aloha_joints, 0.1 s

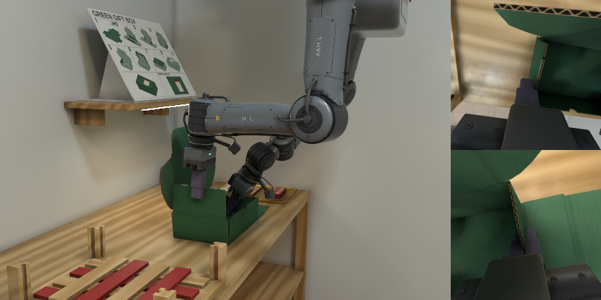R joints 13 27 -72 81 12 -49 65, 398 -121 820, 50 1 -87, 1 -100 -1, 6. L joints -5 3 -10 99 -53 -89 64, 375 140 938, 8 1 -100, 2 -100 0, 0. Torso joints 655. Base. Camera -161 1187 1241, 40 -90 -16, -92 -40 1
[-0.084, 0.054, -0.175, 1.728, -0.920, -1.549, 1.125, 0.00, 0.232, 0.478, -1.258, 1.415, 0.207, -0.854, 1.132, 0.07, 0.655, 0.000, 0.000, 0.000]

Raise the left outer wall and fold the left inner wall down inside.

[-0.078, 0.016, -0.136, 1.710, -0.995, -1.570, 1.165, 0.43, 0.234, 0.467, -1.265, 1.397, 0.214, -0.851, 1.131, 0.00, 0.655, 0.000, 0.000, 0.000]
